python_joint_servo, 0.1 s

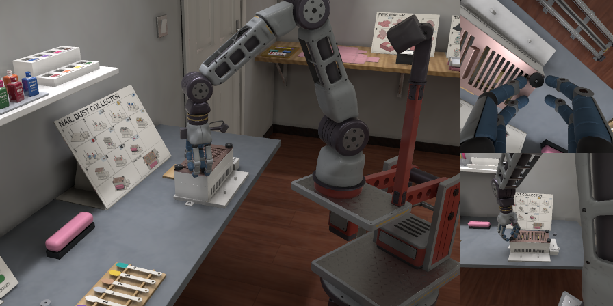R joints 18 17 111 0 52 -90, 774 -152 900, 0 0 -100, 31 95 0, 29, tips 18 -22 147, 18 22 147, -18 22 146, -18 -22 146. Torso joints 276. Base. Camera 1489 954 1530, -55 -73 -40, -80 60 0
arm.servo_j([0.320, 0.294, 1.939, -0.004, 0.910, -1.575])
arm.gripper.move(0.029)
arm.move_thumb(0.018, -0.022, 0.147)
arm.move_index(0.018, 0.022, 0.147)
arm.move_middle(-0.018, 0.022, 0.146)
arm.move_ring(-0.018, -0.022, 0.146)
torso.move(0.276)
base.move(0.000, 0.000, 0.000)

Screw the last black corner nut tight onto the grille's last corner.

arm.servo_j([0.301, 0.293, 1.940, -0.004, 0.917, -2.106])
arm.move_thumb(0.019, -0.022, 0.147)
arm.move_middle(-0.018, 0.021, 0.147)
